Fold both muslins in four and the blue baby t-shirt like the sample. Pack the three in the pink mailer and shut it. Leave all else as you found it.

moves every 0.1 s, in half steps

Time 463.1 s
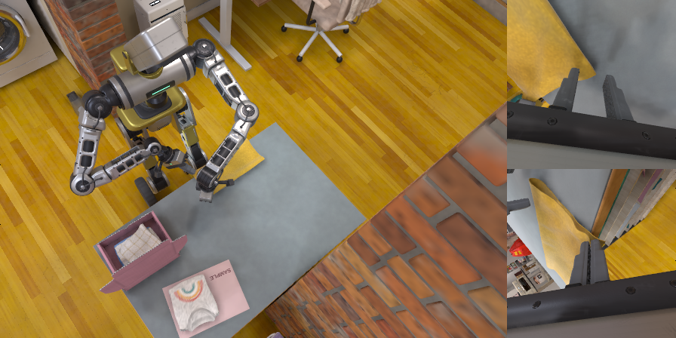C565 R468884420570570484432572516002e369852390 L485880393501600507487507401034e519819453

hold
hold
L500510500
L500520500
L500524502
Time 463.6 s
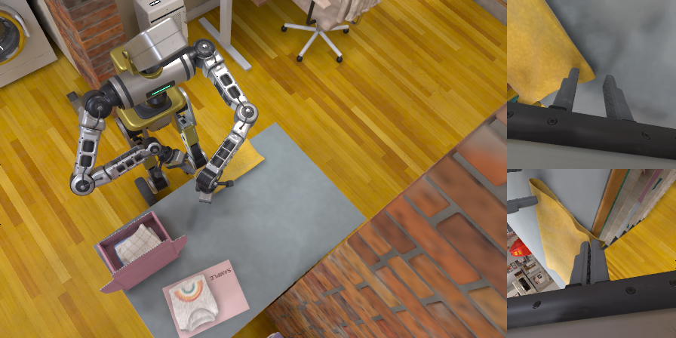C565 R468884420570570484432572516002e369852390 L485883393501600507487507401034e518820453

L500520500
L500516500
L498512500
L500508500
L500506500
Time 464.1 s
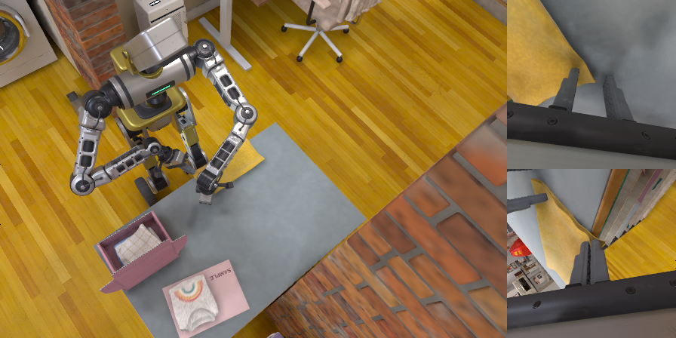C565 R468884420570570484432572516002e369851390 L485886393501600507487507401034e518822453

hold
hold
L500502500500500500496
hold
L498502502
hold
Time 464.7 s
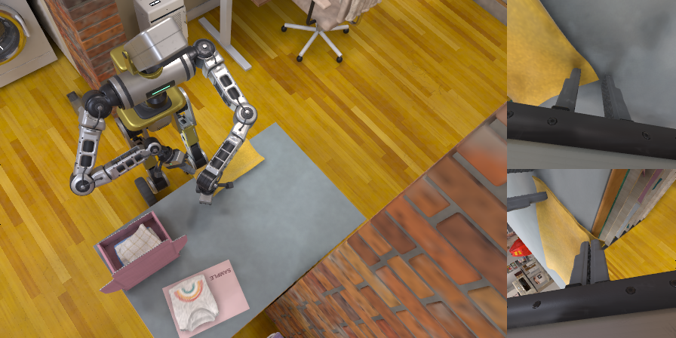C565 R468884420570570484432572516002e369852390 L485887393501600507487507401030e518822453

hold
L500502502500500500495
hold
hold
L500502502500500500494
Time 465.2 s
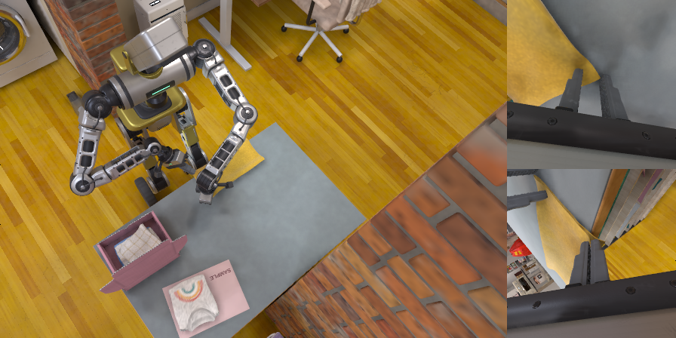C565 R468884420570570484432572516002e369852390 L485887394501600507487507401025e518822453

hold
hold
L500502500500500500495
hold
L502502500
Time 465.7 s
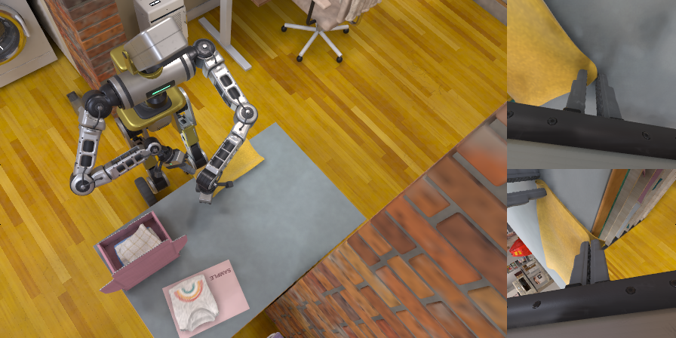C565 R468884420570570484432572516002e369852390 L485886394501600507487507401014e518822453

L500502500500500502496
L500502500
L502502500498500500500
Le504494501
hold
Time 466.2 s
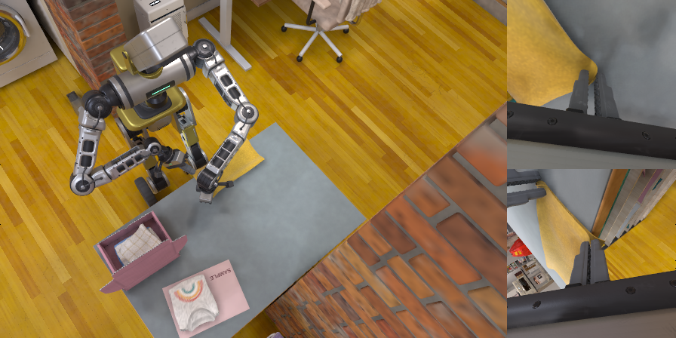C565 R468884420570570484432572516002e369852390 L485886394501600507487507401010e519822453

hold
L500502498
L500502498500500500497
hold
hold
hold
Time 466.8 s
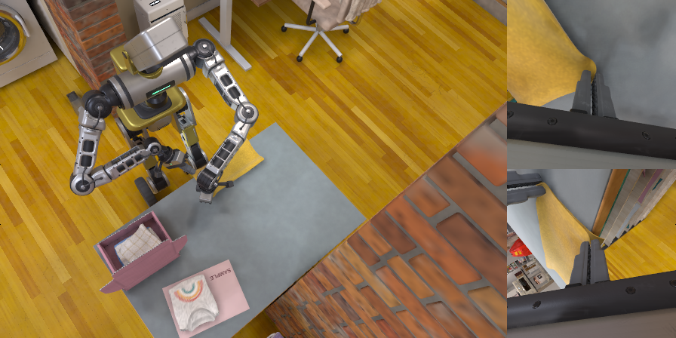C565 R468884420570570484432572516002e369852391 L485886395501600507487507401005e519822453

L500502498498500500495
hold
hold
L500502498500500500500
hold
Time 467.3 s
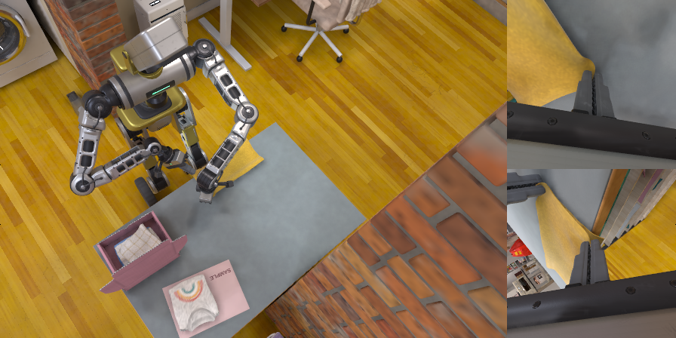C565 R468884420570570484432572516002e369852391 L485886395501600507487507401002e519822453

hold
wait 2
R500500500500500500510
R500500500500500500507
hold
hold
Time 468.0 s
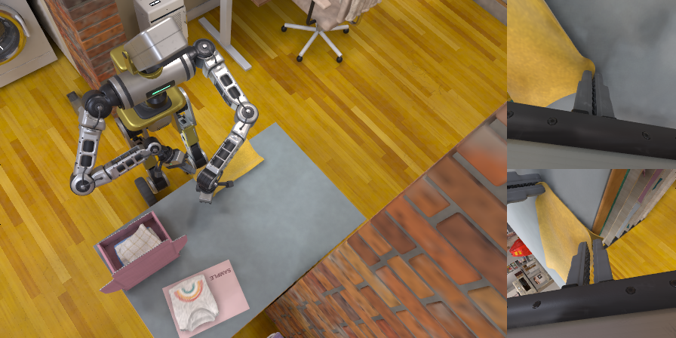C565 R468884420570570484432572516007e369852391 L485886395501600507487507401002e519822453

R500500500500500500507
hold
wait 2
R498500498
R494498501
R490496501
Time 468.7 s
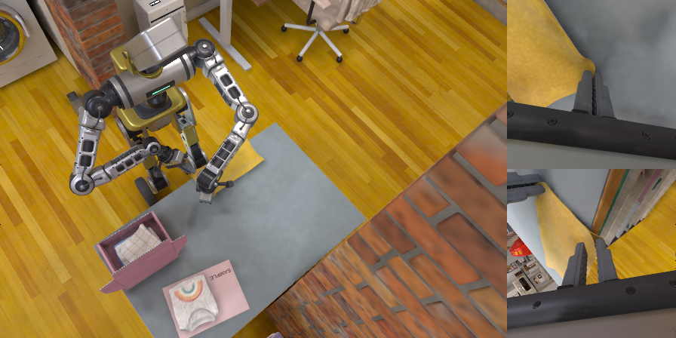C565 R467884420570570484432572516014e368851391 L485886394501600507487507401002e519822453

R484494502
R476494504
R473492506
R477492506
hold
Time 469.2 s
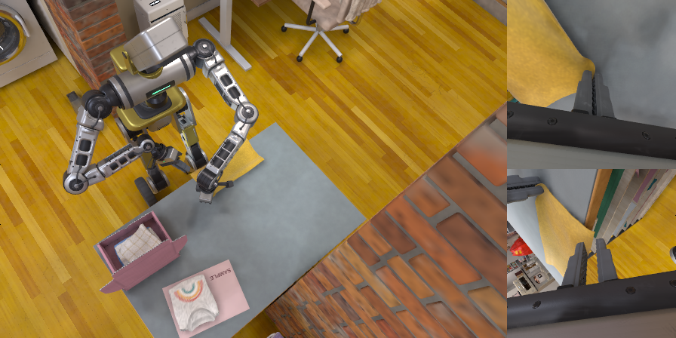C565 R461882422570570484432572516014e363850391 L485886395501600507487507401002e519822453

hold
hold
hold
R500500500526522496503
R500502500549544491506
R500502500559552489500
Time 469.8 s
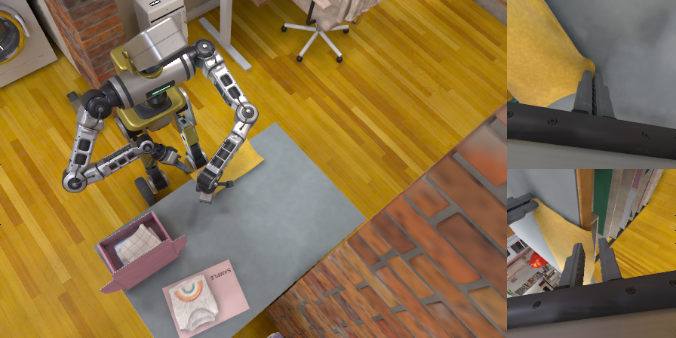C565 R461882422570570486442567546020e361851393 L485886394501600507487507401002e519822453

R502502500559552489500
R502502500559552489500
R500502500559552489505
R502502498559552489500
R502502498559552489503
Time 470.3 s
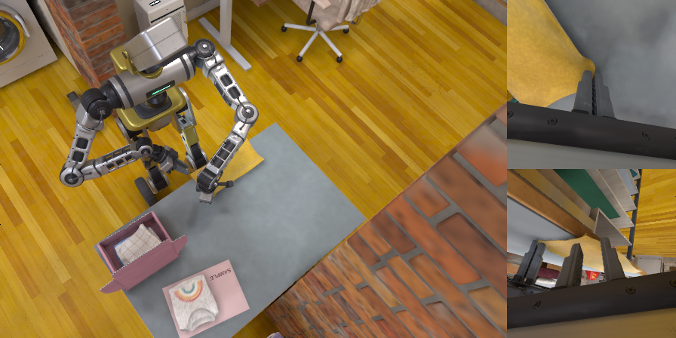C565 R462883421571570491483530594028e357857401 L485886394501600507487507401002e519822453

R502502500559554489500
R502502500559552489504e487518534
R502502498558550493500
R502502498558550495505
R502504498560550495500
